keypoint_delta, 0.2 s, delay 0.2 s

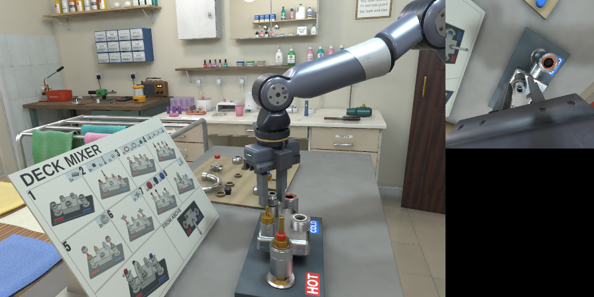R 92 306 650, 0 100 0, 87 0 50, 35. Base. Camera 416, -1 28 96, 100 4 0

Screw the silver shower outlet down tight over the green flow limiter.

R499500500540500473462500527 B500500500
